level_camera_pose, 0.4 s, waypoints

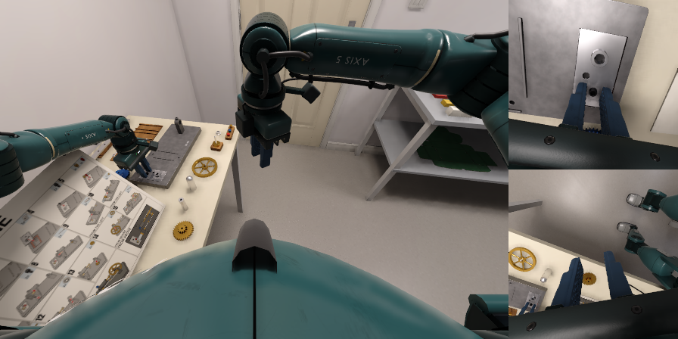R 14 300 289, 0 100 -1, 47 -1 -88, 28. L -403 557 455, 1 100 0, -25 0 -97, 18. Base. Head 0 50. Camera 593, 0 77 64, 100 0 0
R503575322500600499547499412028 L399639364501600500475500403018 B500500500 E500500

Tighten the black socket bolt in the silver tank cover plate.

R503575322499600499547499412028 L399639364500600501564500423014
